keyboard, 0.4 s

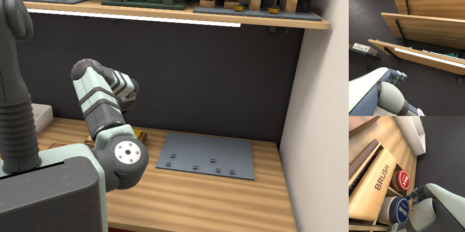R -203 636 1179, 20 95 25, -79 0 62, 41, tips 12 1 105, 13 73 105, 6 37 54, -8 35 48. L -644 309 862, 75 14 65, 55 41 -72, 81, tips 13 10 103, 18 -89 104, 3 -89 105, -11 -90 102. Base. Camera 1496, 2 43 90, 100 -4 0

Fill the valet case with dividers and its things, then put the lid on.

R> r23 x1 thumb 0 3 0 middle 0 0 5 ring 0 -1 4
